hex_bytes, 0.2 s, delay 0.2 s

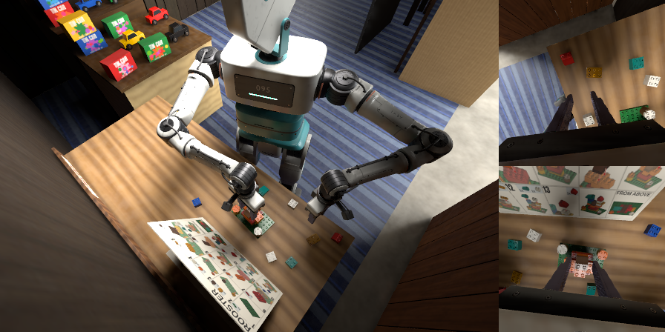R -41 835 337, 0 100 -1, -68 1 73, 51. L 214 857 322, 0 100 0, -79 0 -61, 43. Base. Camera 938, -4 84 54, 100 4 0

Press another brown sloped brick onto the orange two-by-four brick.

91EA1B82A8008008009935ED91B830803801B93A92800800800
